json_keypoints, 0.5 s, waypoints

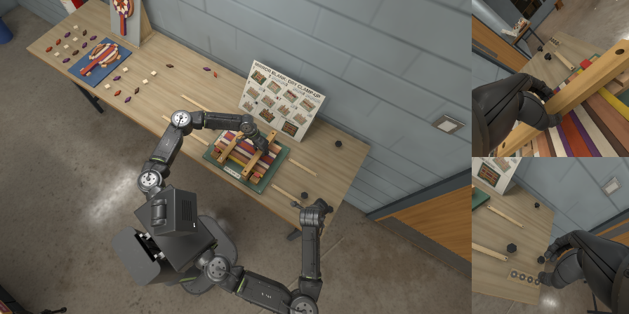R 523 -290 231, -1 0 -100, 100 0 -1, 27, tips 12 20 104, 20 59 105, 5 59 105, -8 34 56, -18 33 50. L 576 86 112, 0 1 -100, -25 97 1, 25, tips 13 -21 104, 20 -59 105, 5 -59 105, -9 -36 47, -18 -35 43. Base. Camera 119 -260 1355, 26 30 -92, 75 -66 0
{"right": {"points": [523.9, -290.0, 351.0, 499.6, -289.9, 231.1, 546.4, -289.8, 230.8], "thumb": [12.5, 19.7, 103.9], "index": [20.0, 58.8, 105.5], "middle": [5.0, 59.2, 105.2], "ring": [-8.1, 34.1, 55.8], "little": [-17.8, 32.5, 49.8]}, "left": {"points": [576.5, 85.0, 231.6, 570.8, 107.7, 111.8, 581.8, 64.2, 111.4], "thumb": [12.7, -21.4, 104.2], "index": [19.6, -58.8, 105.4], "middle": [5.3, -58.9, 104.7], "ring": [-8.8, -36.1, 47.2], "little": [-18.3, -35.1, 42.9]}, "base": [0.0, 0.0, 0.000]}

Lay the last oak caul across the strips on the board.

{"right": {"points": [524.0, -289.7, 350.9, 499.9, -289.6, 231.1, 546.3, -289.6, 230.8], "thumb": [12.6, 19.8, 104.0], "ring": [-8.1, 34.2, 55.9], "little": [-17.6, 32.5, 49.8]}, "left": {"points": [576.6, 84.8, 223.1, 572.4, 100.4, 103.2, 580.0, 71.2, 102.9], "thumb": [14.1, -41.3, 98.2], "index": [18.6, -48.7, 103.0], "middle": [4.7, -49.9, 101.7], "ring": [-9.0, -36.3, 47.1], "little": [-17.7, -34.3, 43.5]}}
